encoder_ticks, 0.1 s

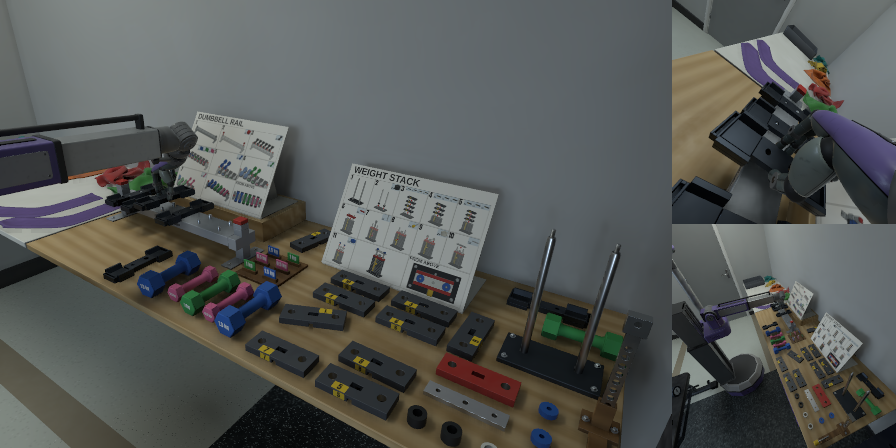R joints 5 88 231 37 -85 -88, 764 48 130, 0 0 -100, 17 99 0, 28, tips 14 25 122, 24 68 123, 6 69 122, -8 28 65, -17 31 56. Torso joints 621. Base. Camera -146 -1029 630, 81 42 -41, 47 -88 2
2107,3044,231,2470,1079,1050,28,14,25,122,24,68,123,6,69,122,-8,28,65,-17,31,56,621,0,0,2048

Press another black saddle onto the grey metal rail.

2105,3038,245,2469,1055,1006,14,17,49,114,22,54,120,5,57,118,-8,28,64,-16,31,58,621,0,0,2048
